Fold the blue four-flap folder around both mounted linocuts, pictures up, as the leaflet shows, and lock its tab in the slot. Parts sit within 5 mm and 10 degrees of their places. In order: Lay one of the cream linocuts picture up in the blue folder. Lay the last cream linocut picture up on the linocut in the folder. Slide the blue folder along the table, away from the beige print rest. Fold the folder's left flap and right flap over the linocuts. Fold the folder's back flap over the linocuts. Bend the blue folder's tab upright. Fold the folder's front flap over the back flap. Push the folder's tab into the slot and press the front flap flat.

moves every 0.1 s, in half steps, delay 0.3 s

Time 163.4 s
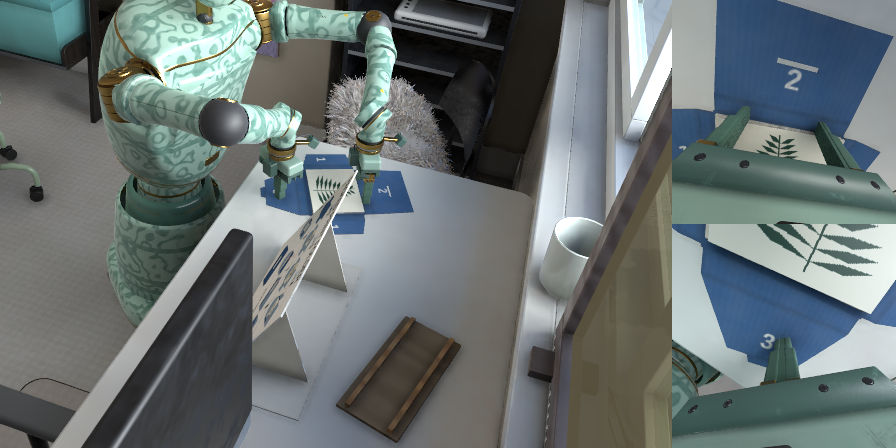C541 R488766581501600500568500427000e462676523 L538766593500600500512500401090e540686661

hold
L502486500
L504472504500500502470
L500462512
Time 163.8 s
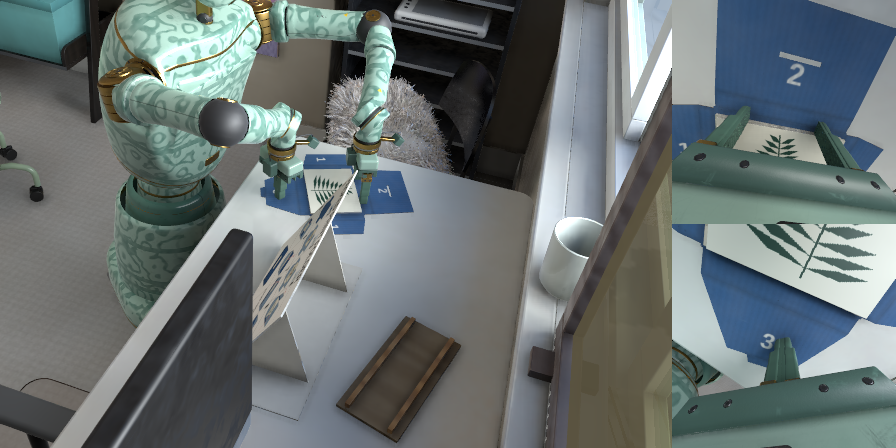C541 R488766581501600500568500427000e462676523 L538766593500600500512500401090e540686661

L491462524500500500460
L478472553500500498479
R498506498 L465488577500500500479
R502498500500508502500 L460498592
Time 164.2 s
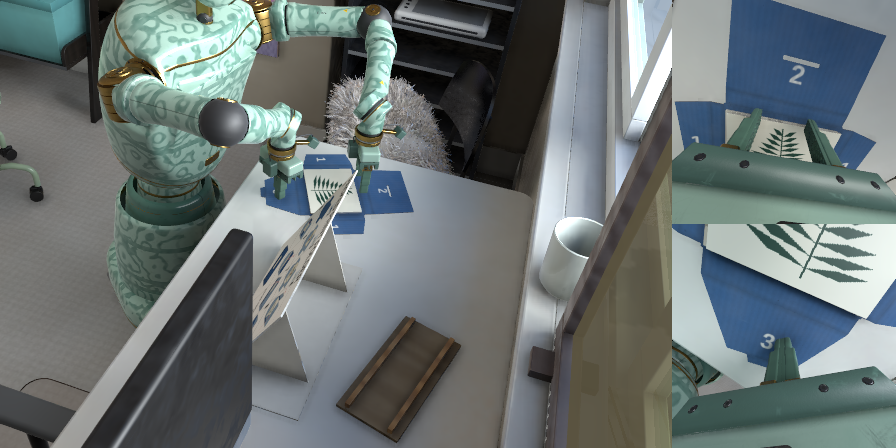C541 R488766581501600500568500427000e462676523 L537759596500600500512500401043e540682665

R508488504500516502500 L458502594502500500487
R520482511498530500500 L459506590
R527486519498544498500 L461512584502500502493
R533496521500550500500 L471530567
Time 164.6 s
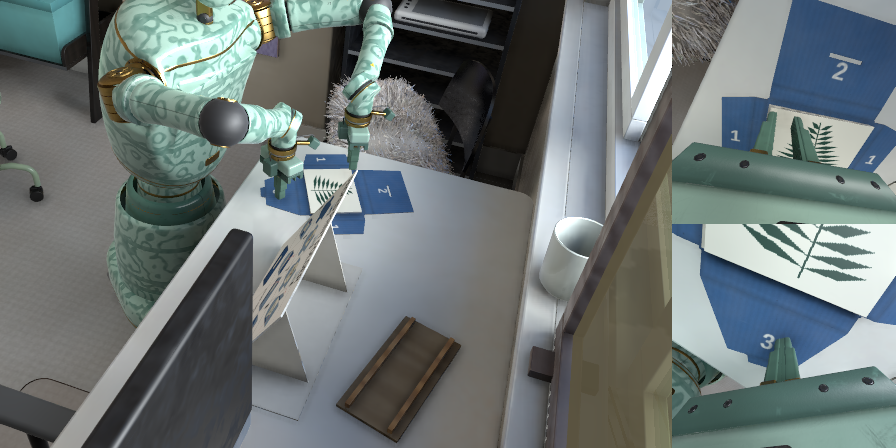C541 R489765581500600501564501423000e462676524 L530758613501600499512499401007e540679682

R533502519500550500500 L480544545
R533506519500550500500 L489542524502500500500
R531508519500548498500 L494530510
R527508513500530498500 L498516502
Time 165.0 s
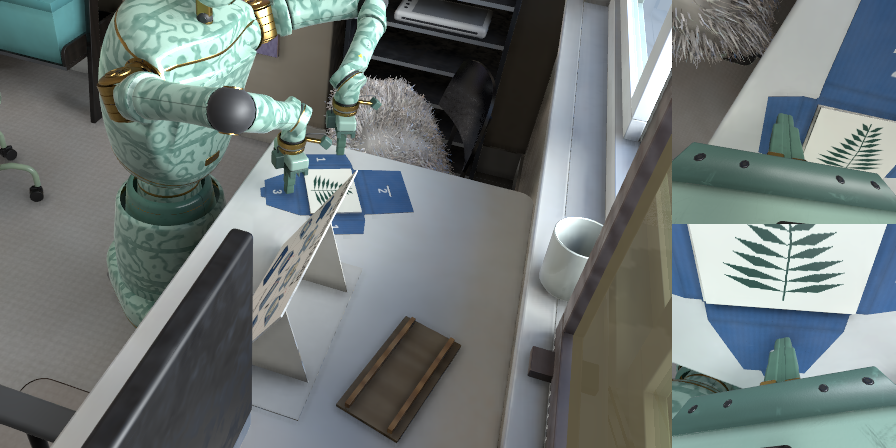C541 R495763585499600500535500406000e466673530 L524764627500600500512500401000e539682694

R520506505
R516504501
R512500502500500500500
hold
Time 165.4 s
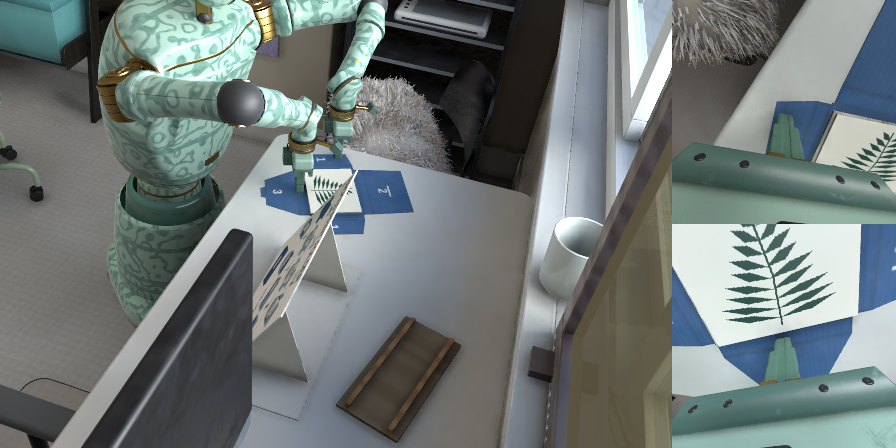C541 R501765587500600500512500401000e469673535 L523766628500600500512500401000e539684694

R502500502
hold
hold
hold
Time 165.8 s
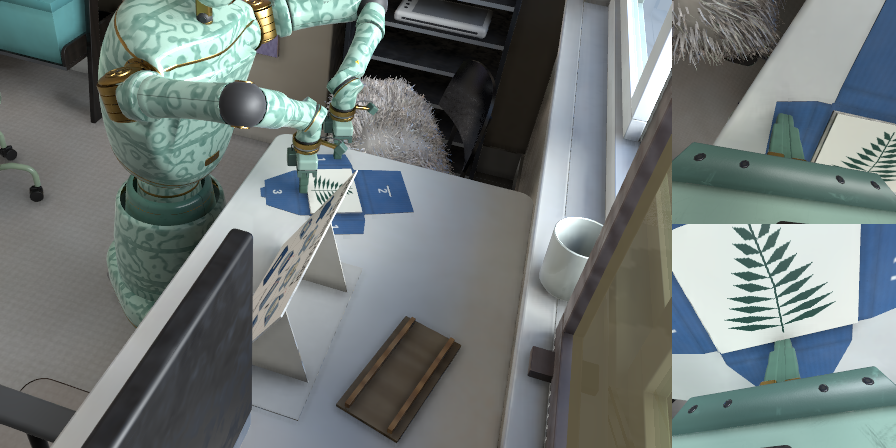C541 R502765588500600500512500401000e470674536 L523766628500600500512500401000e539684694

hold
hold
R502500498
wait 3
R502500502
R504500502
hold
R500498500
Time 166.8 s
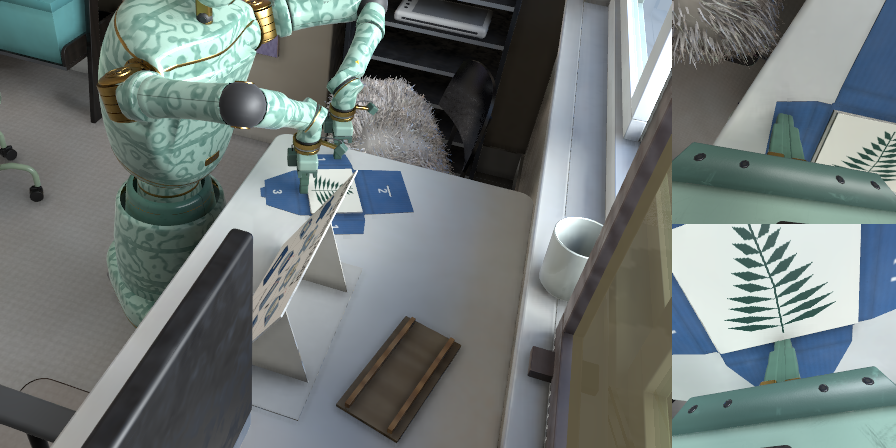C541 R502765587500600500512500401000e470674536 L523766628500600500512500401000e539684694

R498488496
R498476490
R513470467
R534472445
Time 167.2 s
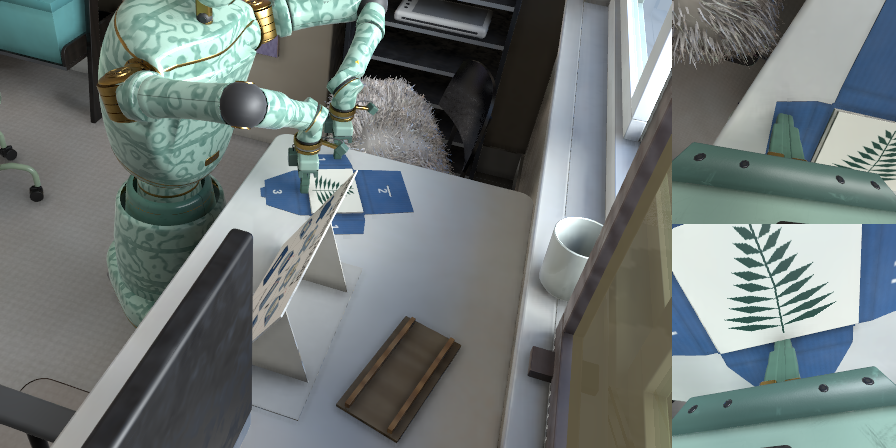C541 R503765588500600500512500401000e469673535 L523766628500600500512500401000e539684694

R555482432
R565494429
R567502431500500500500e500524488
R564508437e504522496
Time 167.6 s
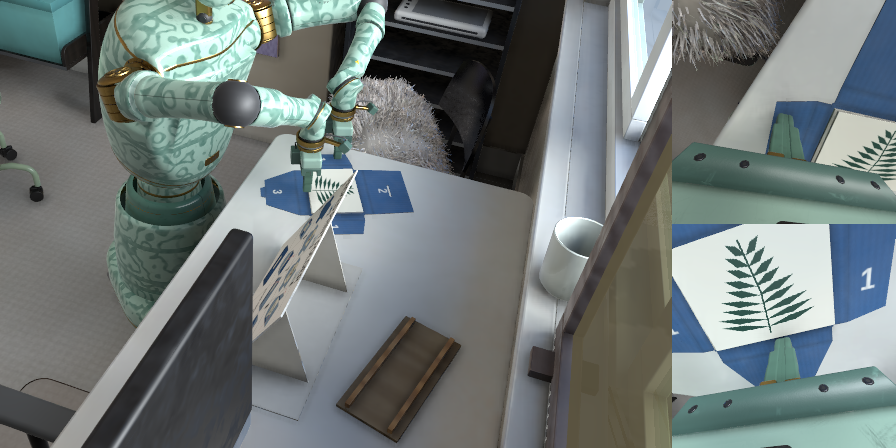C541 R507759579500600500512500401000e466672530 L523766628500600500512500401000e539684694

R550520452e508530500
R535532467
R519524483
hold
